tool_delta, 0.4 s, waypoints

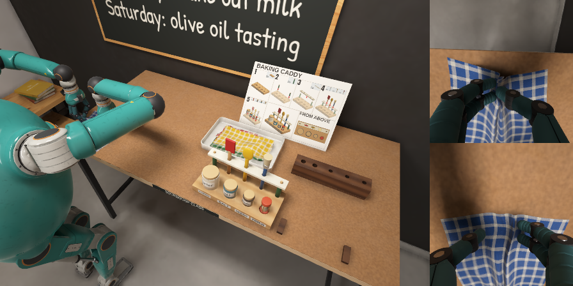R -473 792 873, -1 100 0, -47 -1 -88, 48, tips 0 -33 145, 12 32 147, -12 32 147. L -647 792 970, 0 100 1, 47 -1 88, 0, tips 0 1 141, 12 -15 146, -12 -14 146. Base. Camera 828, 0 71 70, 100 0 0

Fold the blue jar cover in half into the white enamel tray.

R500500500500500500493t500503500i500498499m500498499 L500500499499501500500t500484490i500519492m500519491 B500500500
